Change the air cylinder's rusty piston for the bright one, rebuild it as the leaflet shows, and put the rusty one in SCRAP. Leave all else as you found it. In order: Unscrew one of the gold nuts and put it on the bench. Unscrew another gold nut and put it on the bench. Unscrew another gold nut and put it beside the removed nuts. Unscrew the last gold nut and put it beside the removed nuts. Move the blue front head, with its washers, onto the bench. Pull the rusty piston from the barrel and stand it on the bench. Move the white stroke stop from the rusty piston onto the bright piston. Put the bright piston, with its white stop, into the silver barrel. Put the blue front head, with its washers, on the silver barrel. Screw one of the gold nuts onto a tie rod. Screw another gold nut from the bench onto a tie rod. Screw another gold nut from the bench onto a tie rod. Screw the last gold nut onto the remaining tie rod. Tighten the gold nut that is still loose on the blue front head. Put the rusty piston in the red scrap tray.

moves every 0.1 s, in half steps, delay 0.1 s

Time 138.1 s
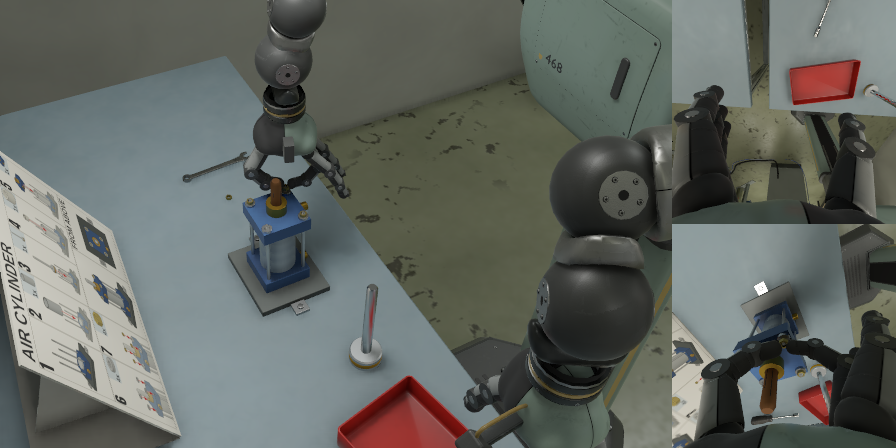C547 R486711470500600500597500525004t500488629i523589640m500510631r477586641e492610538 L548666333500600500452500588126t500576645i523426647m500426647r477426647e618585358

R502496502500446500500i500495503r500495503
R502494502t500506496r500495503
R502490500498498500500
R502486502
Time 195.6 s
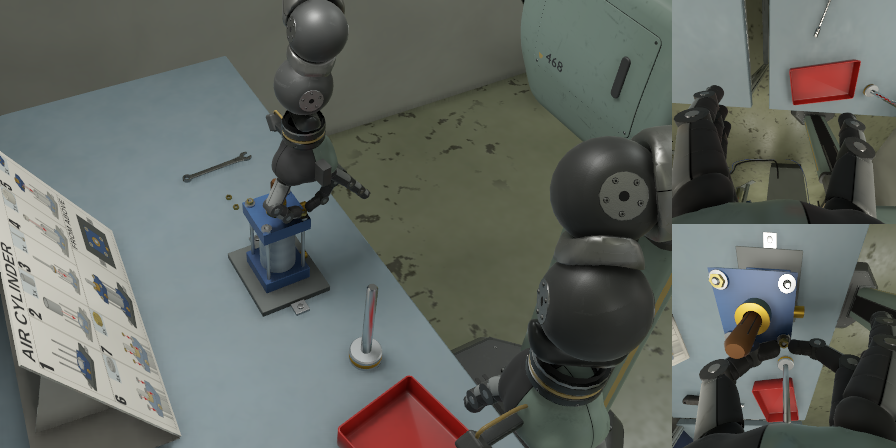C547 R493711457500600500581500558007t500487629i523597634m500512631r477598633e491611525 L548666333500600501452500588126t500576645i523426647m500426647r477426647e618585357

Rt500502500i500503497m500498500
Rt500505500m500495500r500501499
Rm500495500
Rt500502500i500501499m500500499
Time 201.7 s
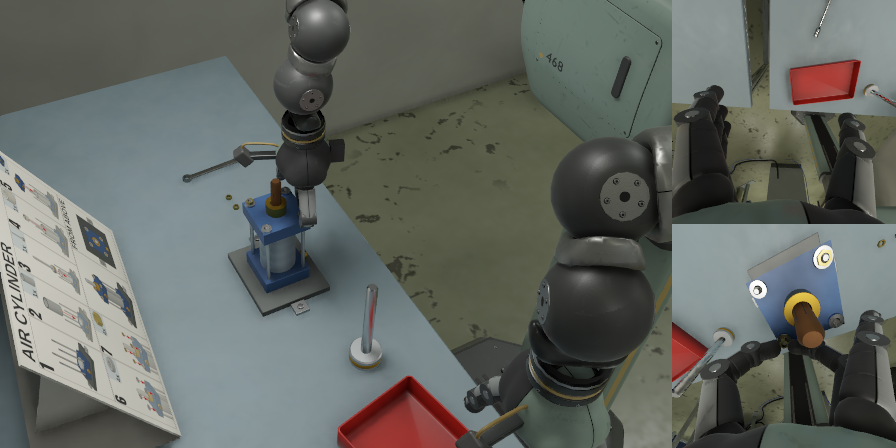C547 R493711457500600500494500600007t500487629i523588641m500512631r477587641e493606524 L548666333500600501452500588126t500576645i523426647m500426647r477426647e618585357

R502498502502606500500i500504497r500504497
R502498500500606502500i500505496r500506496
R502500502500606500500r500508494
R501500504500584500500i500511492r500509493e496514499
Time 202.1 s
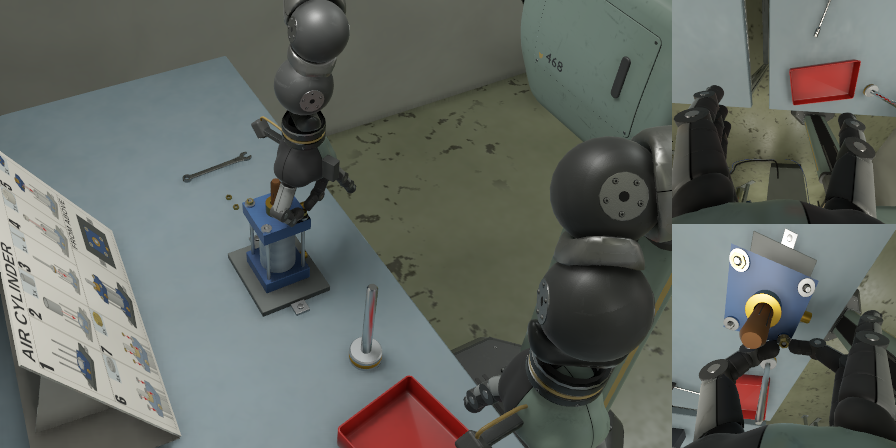C547 R493711457500600500568500573009t500486629i523589640m500512631r477590639e491610525 L548666333500600501452500588126t500576645i523426647m500426647r477426647e618585357

R499498504500540500500r500505496
Ri500508494
Ri500504497r500504497
Ri500504497m500499500r500504497
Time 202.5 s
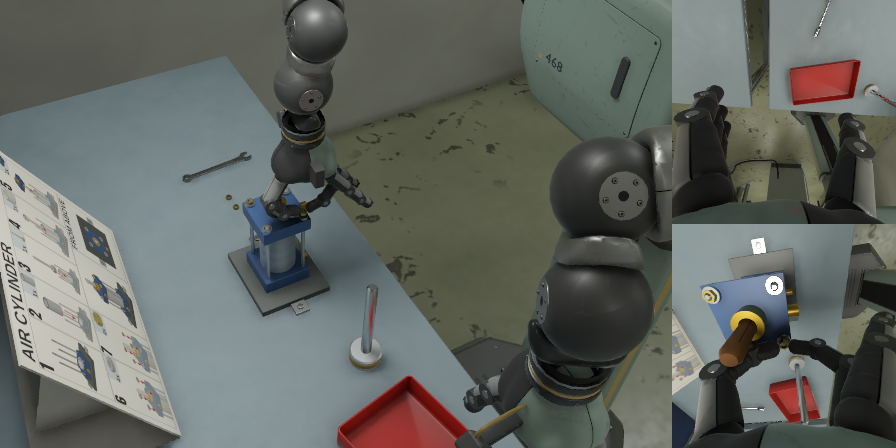C547 R493711457500600500590500543009t500486629i523597634m500512631r477596635e491612526 L548666333500600501452500588126t500576645i523426647m500426647r477426647e618585358

Rt500504500i500505495m500496500r500505495
Rt500505500m500494500r500504496
Rt500505500
Rt500501499m500497498
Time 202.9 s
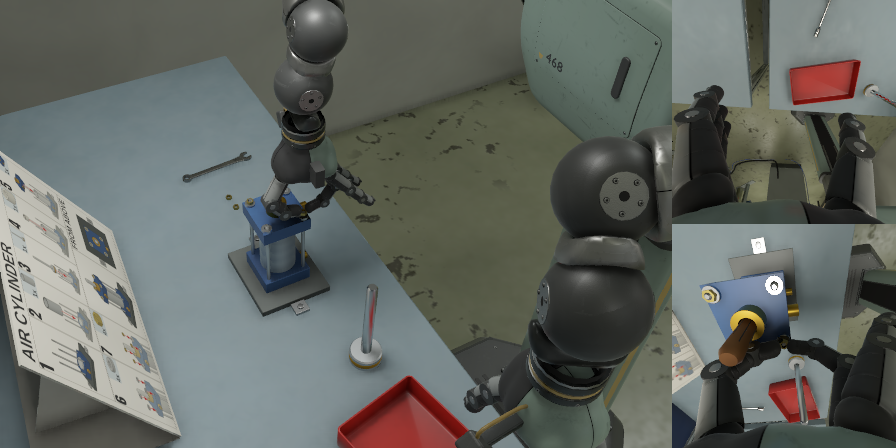C547 R493711457500600500590500543005t500488630i523599633m500511632r477599633e491612526 L548666333500600501452500588126t500576645i523426647m500426647r477426647e618585358

Rt500502497i500502498m500494495r500502498
R502502502i500501500r500499500
R502500502t500504498i500499500m500493497r500499501
R502498502t500504498i500499501m500493497r500499500
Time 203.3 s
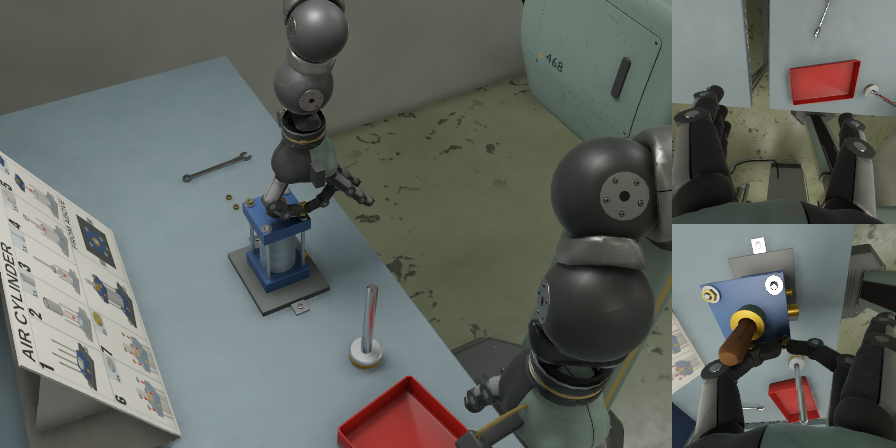C547 R493711457500600500590500543004t500488629i523597634m500510631r477597634e491612526 L548666333500600501452500588126t500576645i523426647m500426647r477426647e618585357

R502496502500476500500t500505498i500495504r500499500
R502496502500430500500t500505497i500493505m500492495r500498501
R502498502500400500500t500506497i500495504m500491495r500493504
R502498502500392502500t500506496i500496503m500490494e508478491
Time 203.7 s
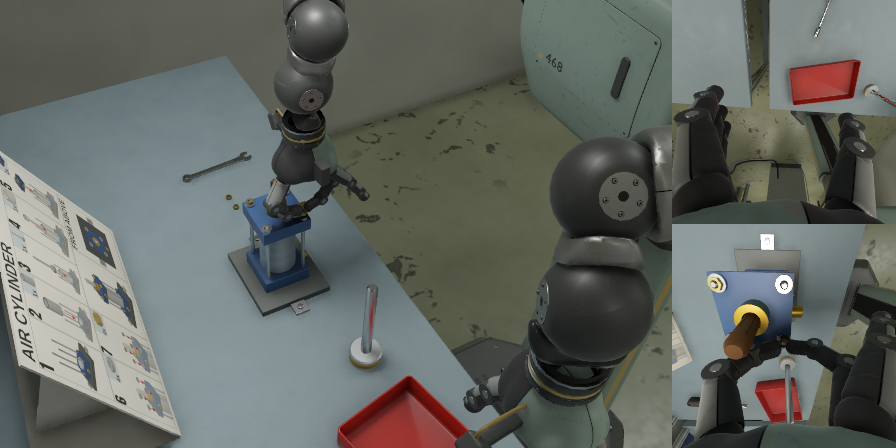C547 R493711457500600500577500564004t500488629i523593637m500510631r477594636e491611525 L548666333500600501452500588126t500576645i523426647m500426647r477426647e618585358

R502498502498390500500i500496503r500493504
R502498502500392500500i500498501r500494504
R502498502500390500500e508480489
R502498502500390500500r500494503
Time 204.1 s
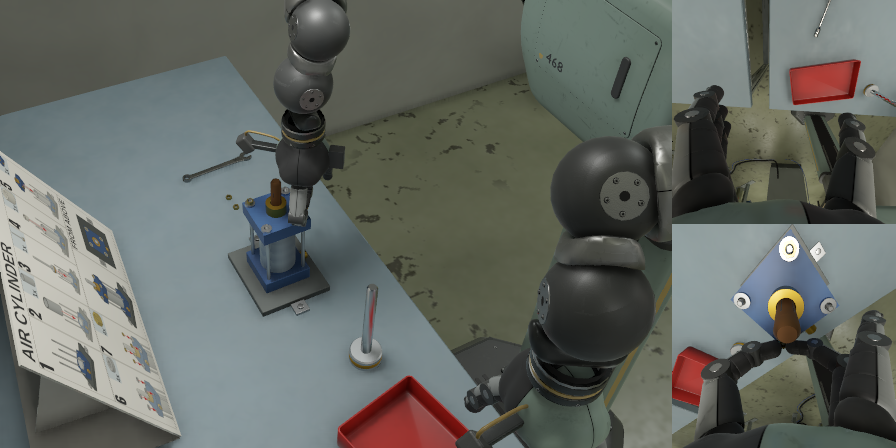C547 R493711457500600500505500600004t500488629i523589640m500510631r477586640e493607524 L548666333500600501452500588126t500576645i523426647m500426647r477426647e618585358

R502496502500414500500i500502499r500493503
R502494502498460500500
R502492502
R502488502500500500500
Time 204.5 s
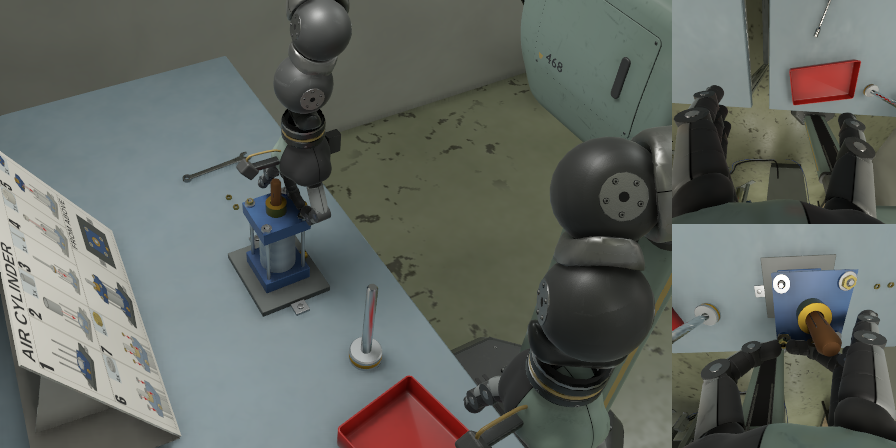C547 R493710457500600500448500585004t500488629i523587642m500510631r477579644e494603523 L548666333500600501452500588126t500576645i523426647m500426647r477426647e618585357

R502484502
R502482502
R502486502
R502492502
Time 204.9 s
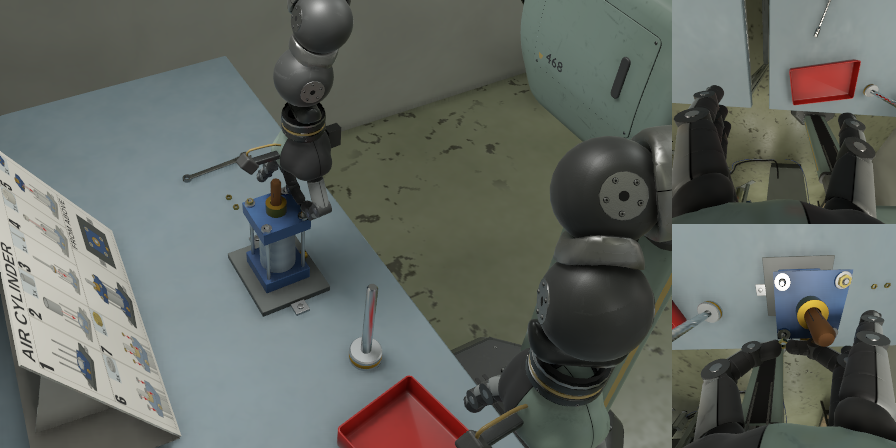C547 R493707457500600500448500585004t500488629i523588641m500510631r477578644e495602524 L548666333500600501452500588126t500576645i523426647m500426647r477426647e618585358

hold
hold
R499474504
R496452509
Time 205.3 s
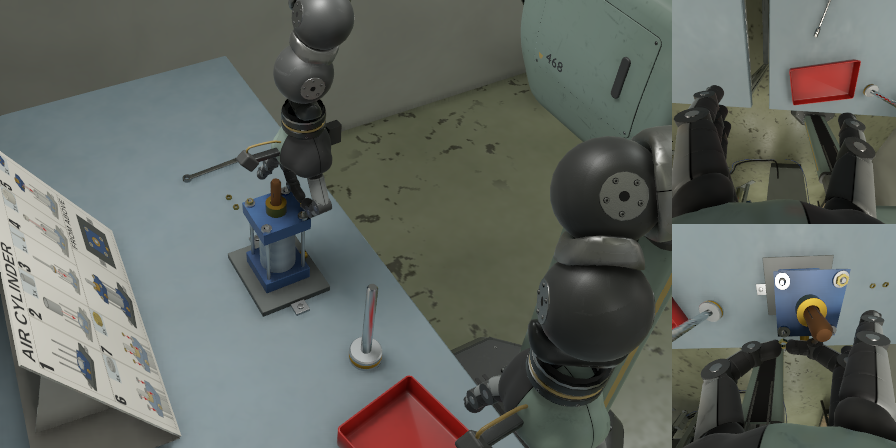C547 R493706457500600500448500585004t500488629i523588640m500510631r477578644e495601524 L548666333500600501452500588126t500576645i523426647m500426647r477426647e618585357

R490450518e514470521
R481462531
R469478543
R458490555
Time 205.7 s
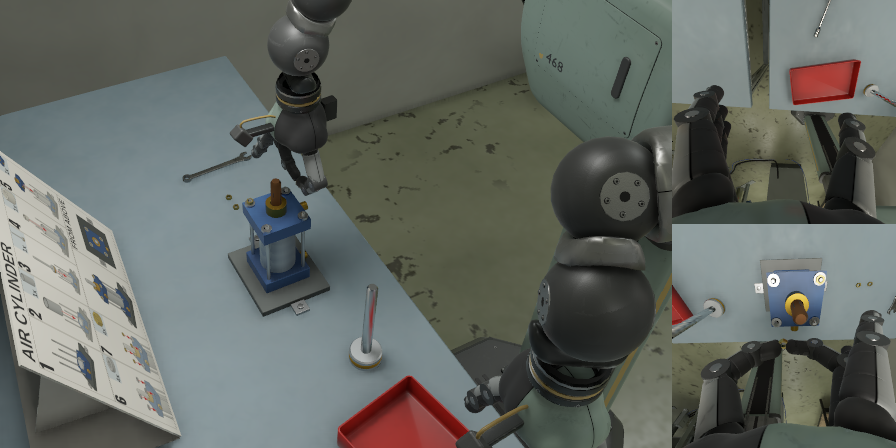C547 R491697460500600500448500585004t500488629i523588640m500510631r477578644e498596529 L548666333500600501452500588126t500576645i523426647m500426647r477426647e618585357

R447496569
R441498578
R442502582
R446506577
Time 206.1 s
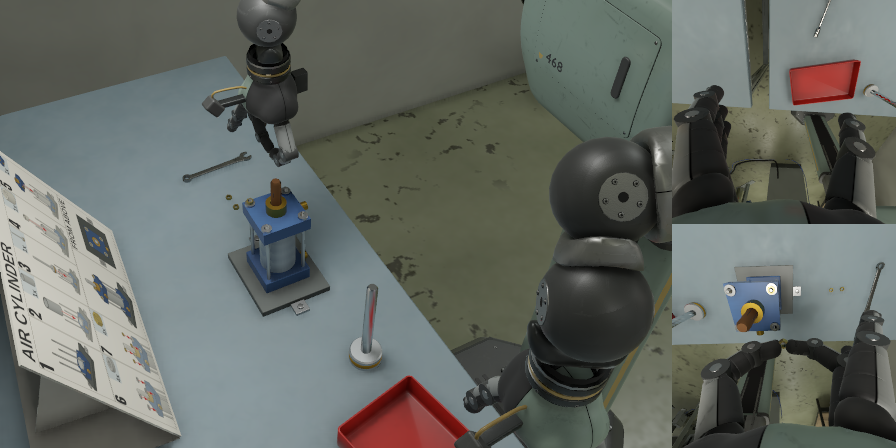C547 R479696474500600500448500585004t500488629i523588640m500510631r477578644e498597542 L548666333500600501452500588126t500576645i523426647m500426647r477426647e618585357

R452516566e495532544
R460530555
R469548543
R478556528502502502500e486538509
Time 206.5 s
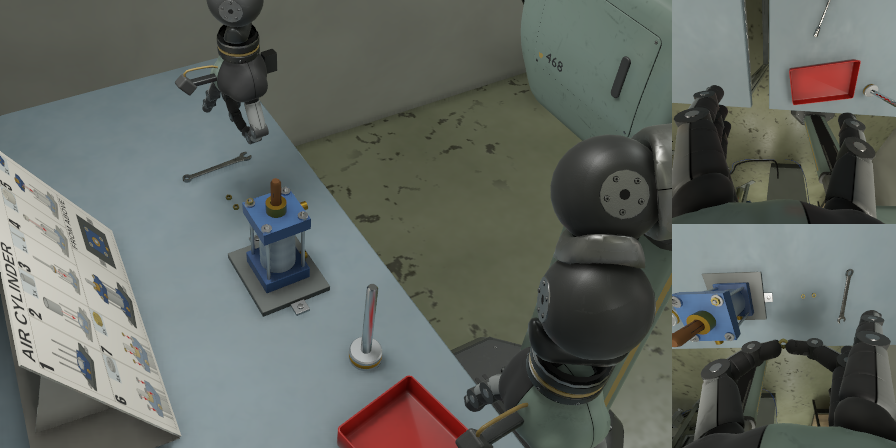C547 R469700489501600500448500585004t500488629i523588640m500510631r477578644e498603553 L548666333500600500452500588126t500576645i523426647m500426647r477426647e618585357

R491552516502514502500e483544505
R496540507502526502500e486534497
R501532504504534503500
R504528501504538503500
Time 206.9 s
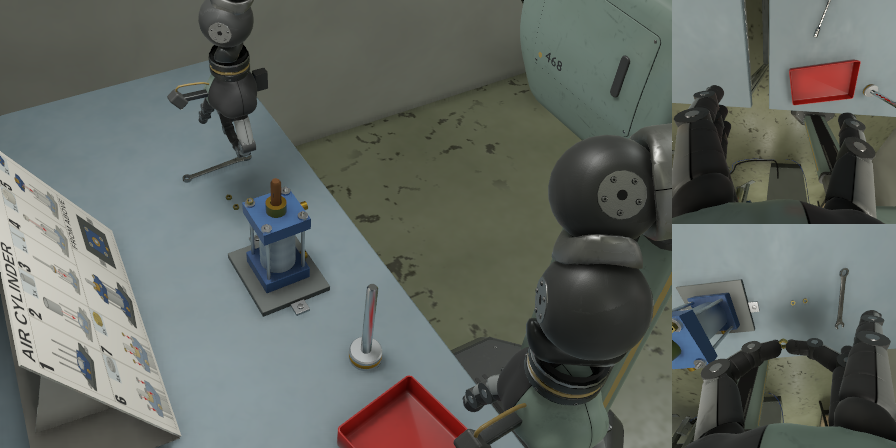C547 R465711493500600501457499590004t500488629i523588640m500510631r477578644e495611554 L547666333500600500452500588126t500576645i523426647m500426647r477426647e618585357

R504528499504538503500
R502528500504536501500
R502528500504536501500
R500528500504536501500
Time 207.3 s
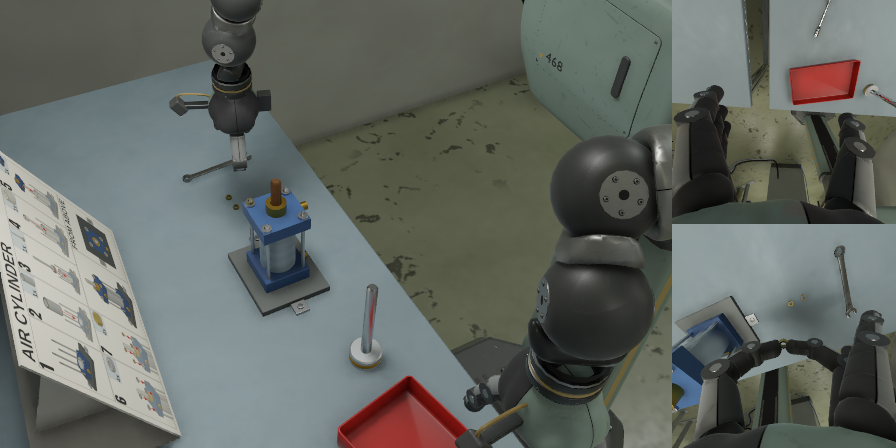C547 R465718493500600504484496599004t500488629i523588640m500510631r477578644e493615552 L548666333500600500452500588126t500576645i523426647m500426647r477426647e618585357

R502528502504536501500
R502528502504536501500
R502528500504536501500
R502528500502536500500
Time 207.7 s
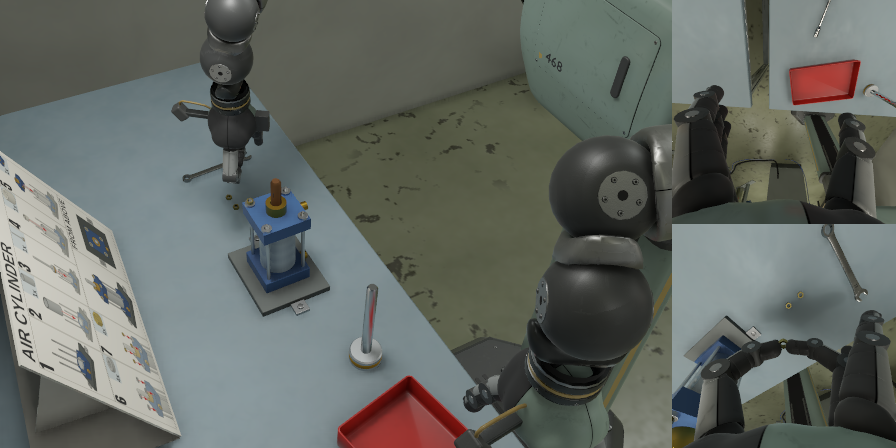C547 R465724493501600508512492599004t500488629i523588640m500510631r477578644e491619548 L548666333500600500452500588126t500576645i523426647m500426647r477426647e618585357

R502528500502536498500
R502528502504538499500
R502528502504538499500
R502528500502536498500
